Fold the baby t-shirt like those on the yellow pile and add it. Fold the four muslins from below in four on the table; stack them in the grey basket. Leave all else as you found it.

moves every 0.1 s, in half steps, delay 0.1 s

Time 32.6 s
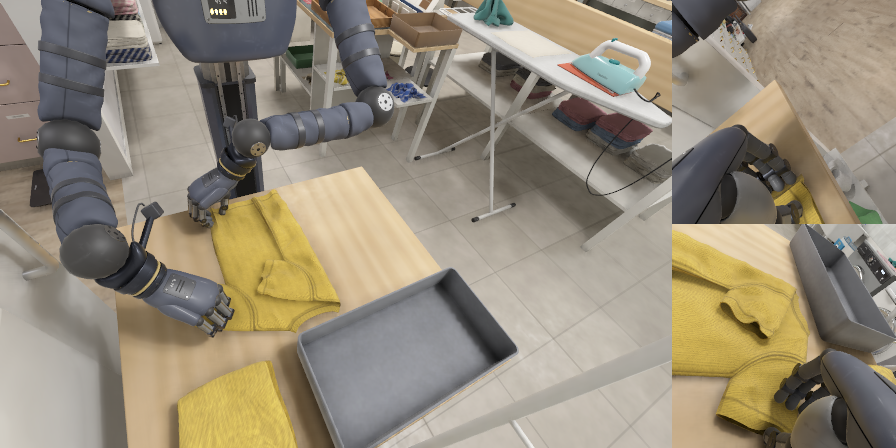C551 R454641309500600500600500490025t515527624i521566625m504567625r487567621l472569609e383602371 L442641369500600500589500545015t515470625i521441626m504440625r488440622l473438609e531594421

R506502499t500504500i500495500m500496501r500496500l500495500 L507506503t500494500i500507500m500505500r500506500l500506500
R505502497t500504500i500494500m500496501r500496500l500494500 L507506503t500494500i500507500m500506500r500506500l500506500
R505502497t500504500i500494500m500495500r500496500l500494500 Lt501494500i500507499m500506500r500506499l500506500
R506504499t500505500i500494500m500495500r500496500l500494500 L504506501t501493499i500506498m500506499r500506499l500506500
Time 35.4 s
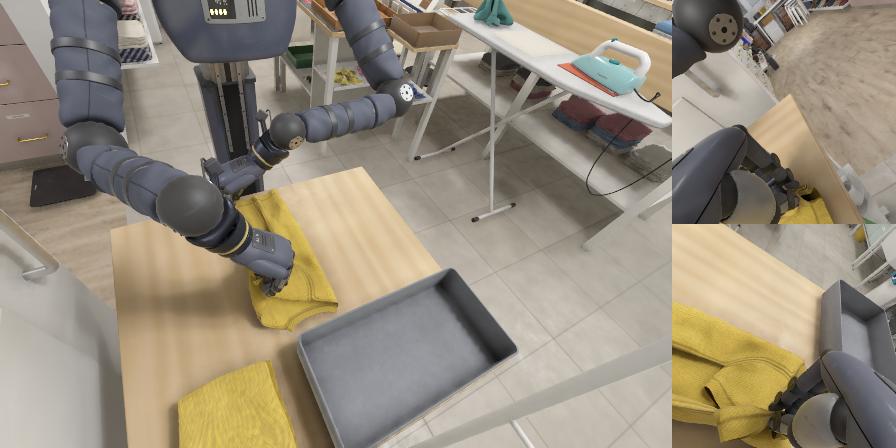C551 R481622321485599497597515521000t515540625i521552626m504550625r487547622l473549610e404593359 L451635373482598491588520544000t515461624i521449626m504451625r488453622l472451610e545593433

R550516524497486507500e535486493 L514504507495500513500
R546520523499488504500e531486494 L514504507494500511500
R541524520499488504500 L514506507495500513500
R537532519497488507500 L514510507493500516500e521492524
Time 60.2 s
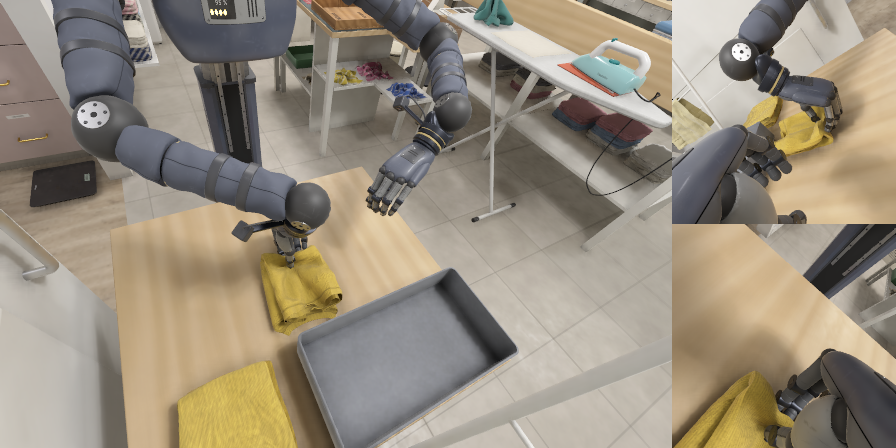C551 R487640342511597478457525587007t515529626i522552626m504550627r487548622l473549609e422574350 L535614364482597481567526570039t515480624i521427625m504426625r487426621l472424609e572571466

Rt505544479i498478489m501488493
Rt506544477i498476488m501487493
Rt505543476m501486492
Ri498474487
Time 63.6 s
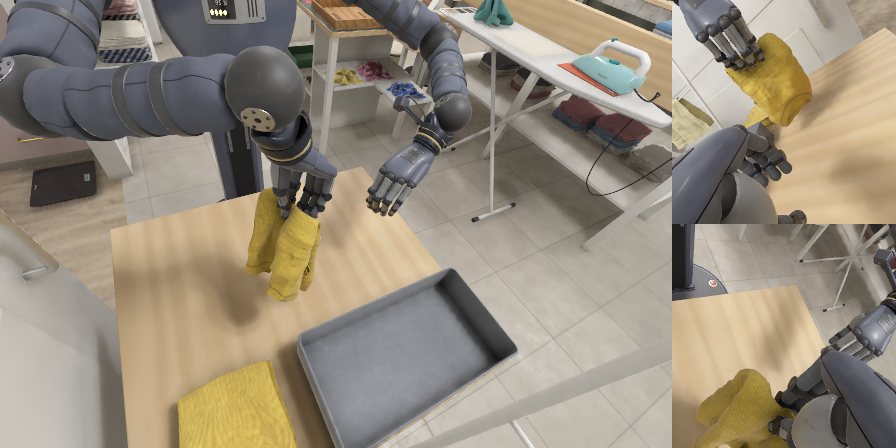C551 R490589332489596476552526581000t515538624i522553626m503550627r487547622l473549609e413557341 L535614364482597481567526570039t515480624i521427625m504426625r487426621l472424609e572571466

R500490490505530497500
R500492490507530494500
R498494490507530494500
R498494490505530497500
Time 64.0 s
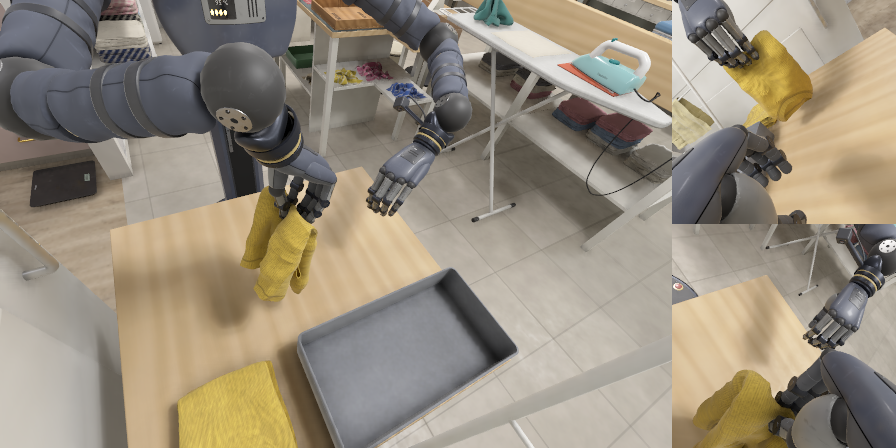C551 R490588330487598483570521569000t515538624i522553626m503550627r487547622l473549609e411558341 L535614364482597481567526570039t515480624i521427625m504426625r487426621l472424609e572571466

R498494490505530497500
R498494492505528495500
R498496492505528495500
R498500492505524497500
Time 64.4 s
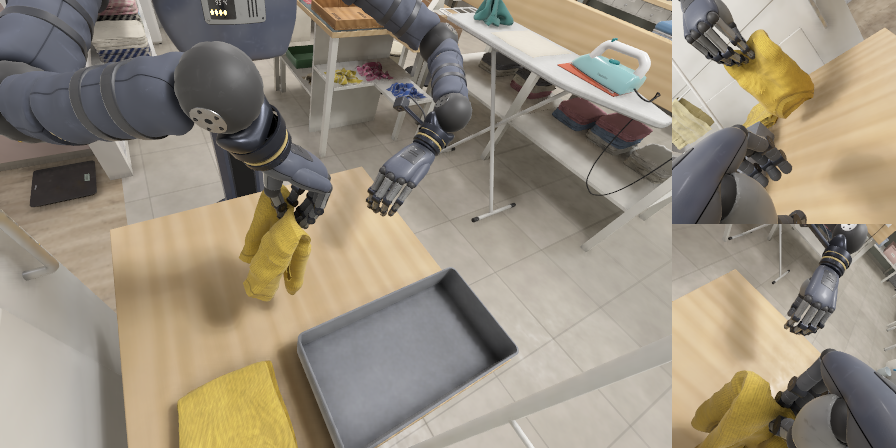C551 R489586328487599490583516553000t515538624i522553626m503550627r487547622l473549609e407560341 L535614364482597481567526570039t515480624i521427625m504426625r487426621l472424609e572571466

R499500494504516497500
hold
R500498500500502500500
hold
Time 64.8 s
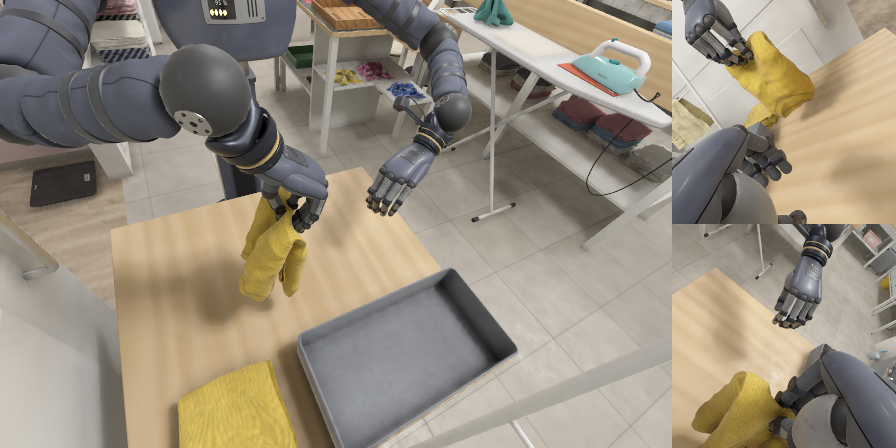C551 R489586327488599494589514545000t514538624i522553626m503550627r487547622l473549609e405561341 L535614364482597481567526570039t515480624i521427625m504426625r487426621l472424609e572571466

hold
hold
hold
hold
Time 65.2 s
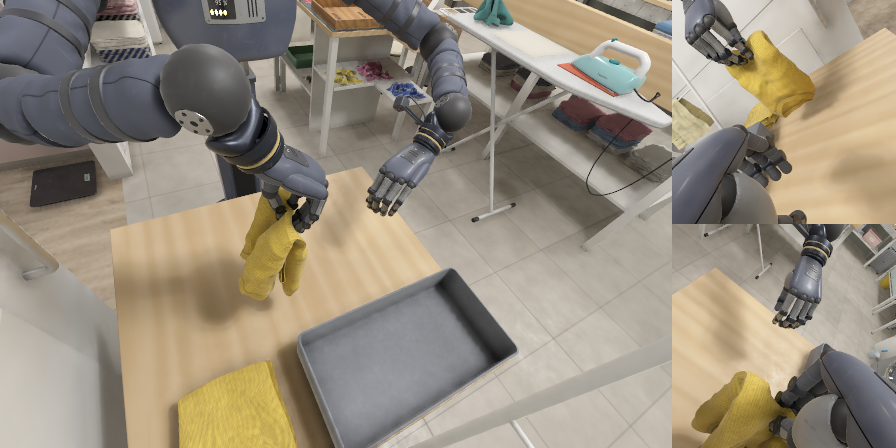C551 R489586327488599494589514544000t514538624i522553626m503550627r487547622l473549609e405561341 L535614364482597481567526570039t515480624i521427625m504426625r487426621l472424609e572571466

hold
hold
hold
hold
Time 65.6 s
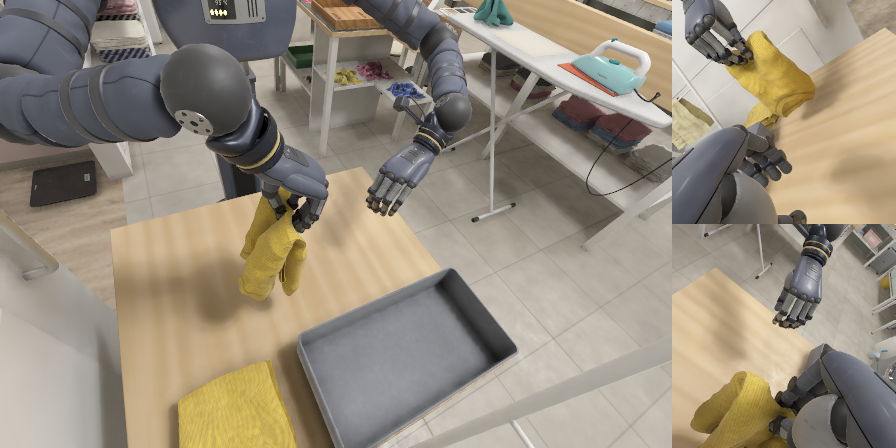C551 R489586327488599494589514544000t514538624i522553626m503550627r487547622l473549609e405561341 L535614364482597481567526570039t515480624i521427625m504426625r487426621l472424609e572571466

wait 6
R503496493500506498500
R505492487499514496500
R509486476501522494500e495490497
R512482469500526492500
R513482465500530492500
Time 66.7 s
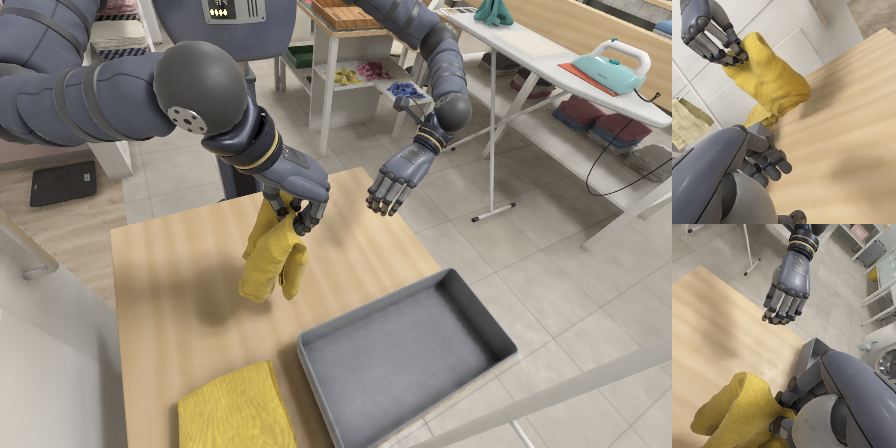C551 R491585325490599495593511536000t514538624i522553626m503550627r487547622l473549609e405560340 L535614364482597481567526570039t515480624i521427625m504426625r487426621l472424609e572571466

R515484464500530492500
R515484464500530492500
R515484464498530492500
R515484462498530492500
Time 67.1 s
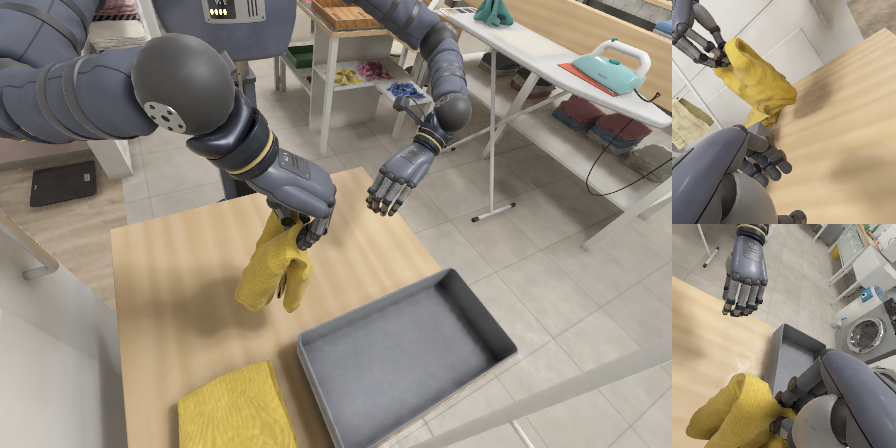C551 R494581317495600497599505515000t514538624i522553626m503550627r487547622l473549609e405558340 L535614364482597481567526570039t515480624i521427625m504426625r487426621l472424609e572571466

R515486462500530490500
R515488462500528490500
R512490461500528492500
R514490460498530492500
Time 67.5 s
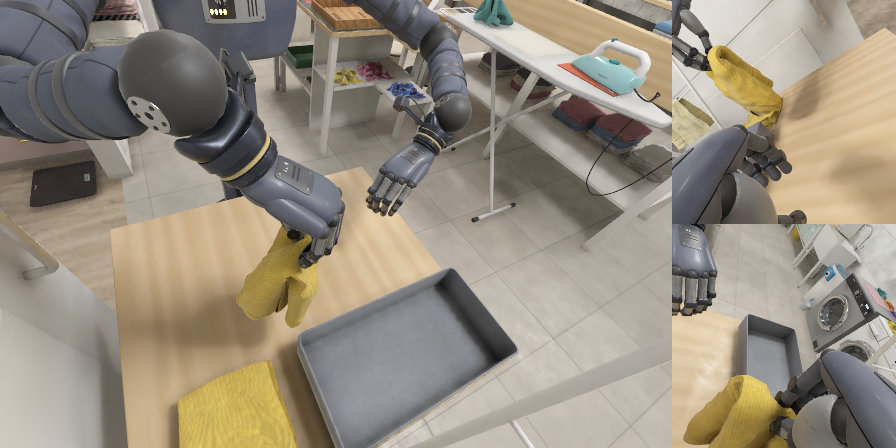C551 R497578309501600498600499493000t514538624i522553626m503551627r487547622l473549609e405558340 L535614364482597481567526570039t515480624i521427625m504426625r487426621l472424609e572571466

R514492460498530490500
R514494460498530490500
R514496458500530492500
R511498455498530492500
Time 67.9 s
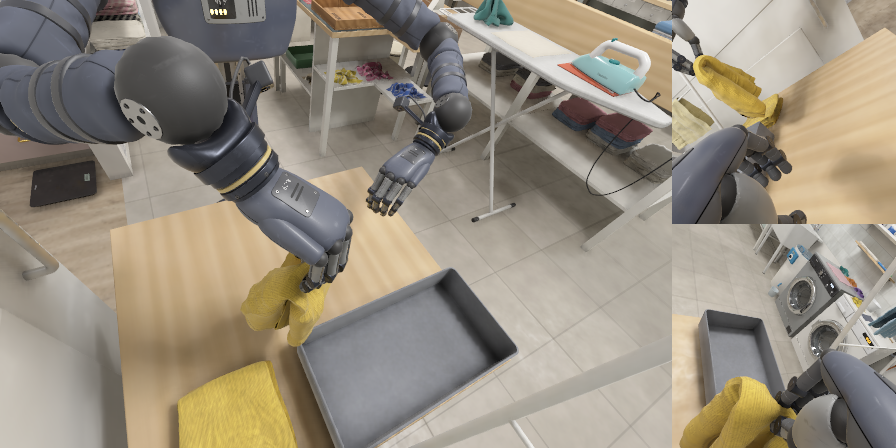C551 R501577300507600497596492472000t513538624i522553626m503551627r487547622l473549609e407557340 L535614364482597481567526570039t515480624i521427625m504426625r487426621l472424609e572571466

R511498453496530493500
R506500448494530493500
R500500441495530495500
R493500434495530495500
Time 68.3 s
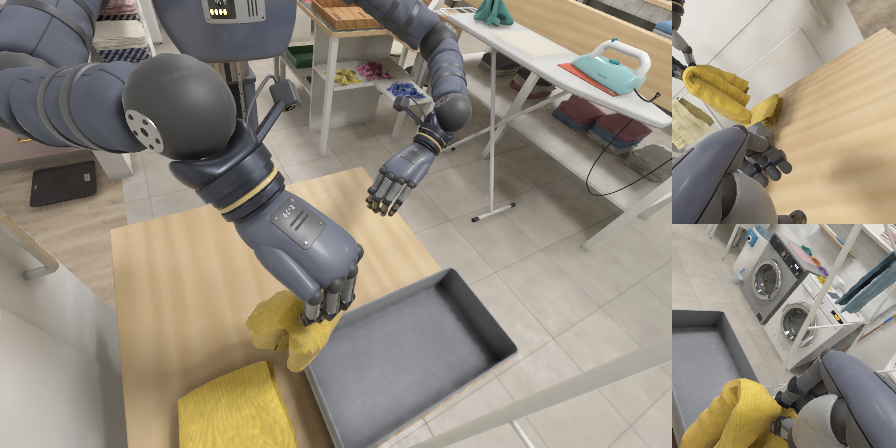C551 R503576290511599493586487451000t513538624i522553626m503551627r487547622l473549609e410556340 L535614364482597481567526570039t515480624i521427625m504426625r487426621l472424609e572571466

R490498431494530493500e510484498
R484498430494530493500
R478500431495530495500
R472500434495530495500
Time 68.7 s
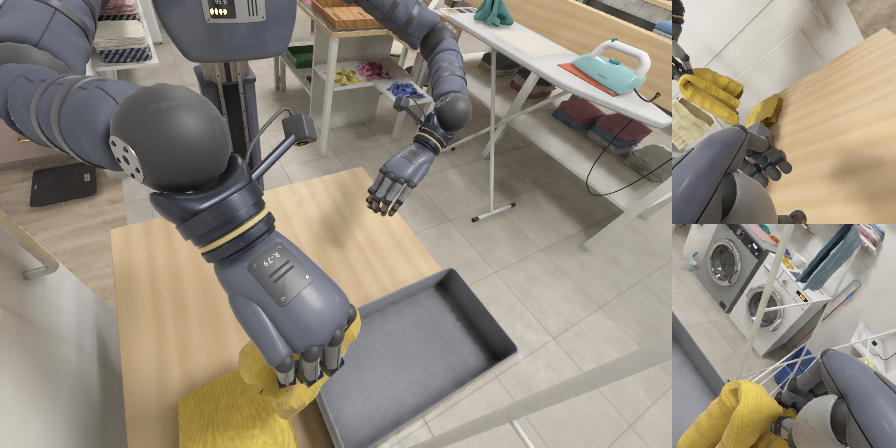C551 R501576275513598487573482434000t513539624i522552626m503551627r487547622l473549609e413553340 L535614364483597481567526570039t515480624i521427625m504426625r487426621l472424609e572571466

R469500439493530495500
R466502446493526495500
R461508451495524495500
R452522455495522497500
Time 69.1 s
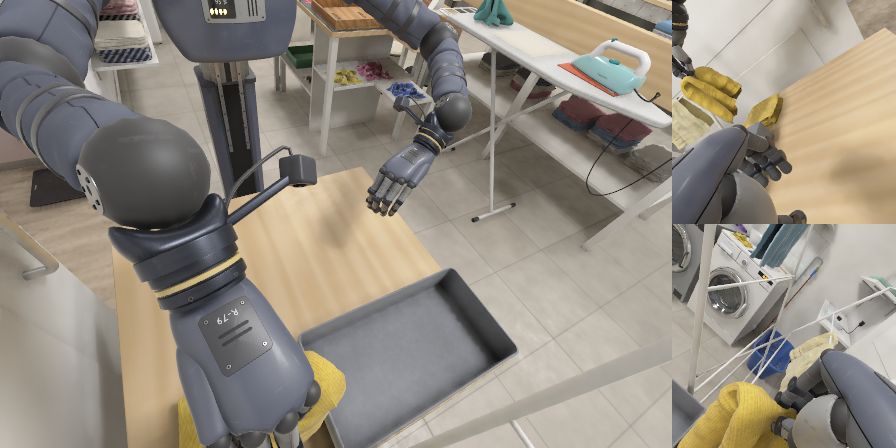C551 R495577261513597481557476421000t513539624i522552626m503551627r487548622l473549609e414552340 L535614364482597481567526570039t515480624i521427625m504426625r487426621l472424609e572571466

R448534458495518497500
R454532467496514499500
R469522478498510498500
R484512491
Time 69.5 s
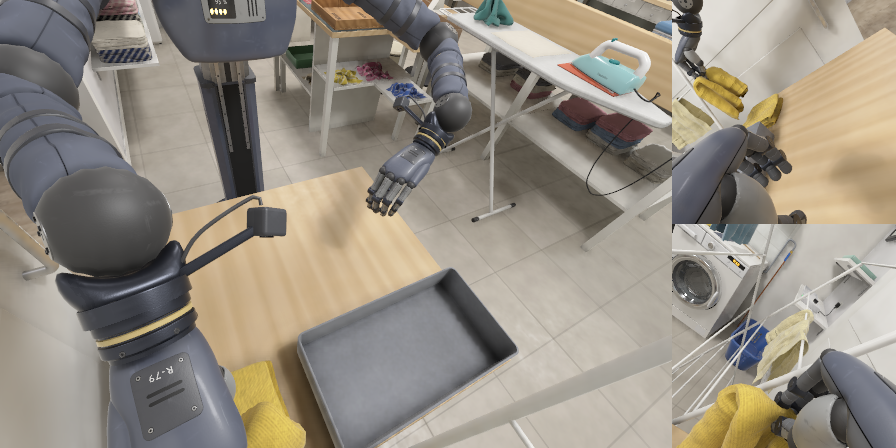C551 R485582252513596476545473415000t512539624i522552626m503551627r487548622l473549609e411555340 L535614364482597481567526570039t515480624i521427625m504426625r487426621l472424609e572571466

hold
R500498500
hold
R500500500500502500500
